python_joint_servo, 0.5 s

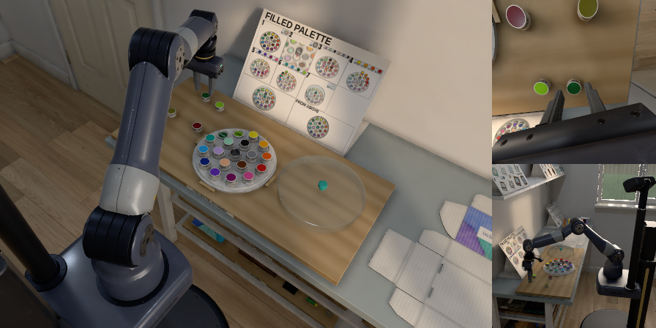R joints -24 56 48 0 76 14, 615 243 69, 0 0 -100, -17 99 0, 38. Torso joints 418. Base. Camera -134 -400 867, 55 34 -76, 58 -81 6
arm.servo_j([-0.412, 0.977, 0.832, 0.002, 1.329, 0.242])
arm.gripper.move(0.038)
torso.move(0.418)
base.move(0.000, 0.000, 0.000)

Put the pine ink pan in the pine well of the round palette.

arm.servo_j([-0.411, 1.005, 0.850, 0.002, 1.284, 0.241])
